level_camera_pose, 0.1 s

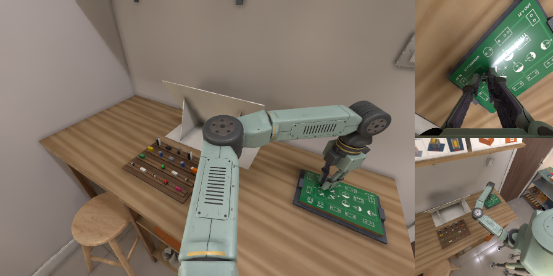R 397 488 385, 1 100 0, 26 0 -97, 17. Base. Camera 540, 0 62 78, 100 0 0
R599622346501600500526500403017 B500500500

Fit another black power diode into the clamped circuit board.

R593618347501600500522500403017
